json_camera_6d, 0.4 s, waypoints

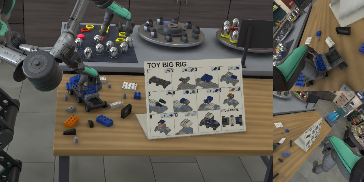R -66 -185 1554, -8 88 46, 91 -12 39, 36, tips 15 12 112, 15 82 114, 6 43 74, -10 40 66, -21 39 59. L -202 3 1957, -8 89 46, -84 19 -52, 39, tips 16 -10 124, 15 -82 125, 7 -45 63, -10 -43 56, -22 -42 51. Base. Camera 969, 8 -89 -46
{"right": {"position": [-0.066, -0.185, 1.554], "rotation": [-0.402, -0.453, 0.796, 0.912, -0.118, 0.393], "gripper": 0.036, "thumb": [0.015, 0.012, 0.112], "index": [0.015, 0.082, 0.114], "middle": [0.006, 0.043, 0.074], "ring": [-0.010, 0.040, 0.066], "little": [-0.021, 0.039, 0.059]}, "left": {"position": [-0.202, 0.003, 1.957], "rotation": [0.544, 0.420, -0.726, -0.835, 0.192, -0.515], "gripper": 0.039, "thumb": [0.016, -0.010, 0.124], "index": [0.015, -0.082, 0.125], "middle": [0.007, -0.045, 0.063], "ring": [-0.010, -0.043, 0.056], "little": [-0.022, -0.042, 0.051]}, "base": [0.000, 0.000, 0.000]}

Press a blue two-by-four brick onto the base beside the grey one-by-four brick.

{"right": {"position": [-0.066, -0.185, 1.554], "rotation": [-0.402, -0.454, 0.796, 0.912, -0.117, 0.394], "gripper": 0.037, "thumb": [0.015, 0.011, 0.112], "index": [0.015, 0.082, 0.113], "middle": [0.006, 0.043, 0.074], "ring": [-0.010, 0.041, 0.066], "little": [-0.021, 0.039, 0.059]}, "left": {"position": [-0.203, 0.010, 1.961], "rotation": [0.544, 0.417, -0.728, -0.835, 0.185, -0.519], "gripper": 0.024, "thumb": [0.019, -0.051, 0.114], "index": [0.020, -0.042, 0.114], "middle": [0.007, -0.044, 0.063], "ring": [-0.010, -0.044, 0.055], "little": [-0.022, -0.042, 0.051]}, "base": [0.000, 0.000, 0.000]}
